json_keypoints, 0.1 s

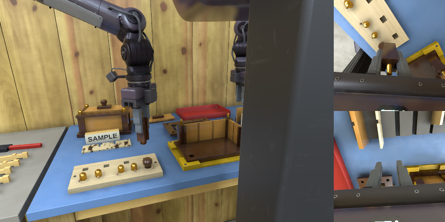R 519 -190 131, -1 0 -100, -98 -19 1, 28. L 274 209 134, 0 0 -100, 86 -51 0, 25. Base. Camera -297 173 351, 95 -6 -29, -8 -100 -4
{"right": {"points": [519.8, -190.2, 250.5, 542.7, -185.6, 130.4, 495.2, -194.7, 130.7]}, "left": {"points": [274.7, 208.1, 253.7, 293.8, 197.0, 133.6, 255.0, 220.3, 133.8]}, "base": [0.0, 0.0, 0.000]}

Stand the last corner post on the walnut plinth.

{"right": {"points": [553.5, -237.1, 240.2, 576.9, -232.7, 120.1, 529.4, -241.7, 120.2]}, "left": {"points": [278.6, 145.8, 248.1, 287.8, 143.7, 128.1, 268.2, 148.2, 128.1]}, "base": [-0.2, -0.2, 0.000]}
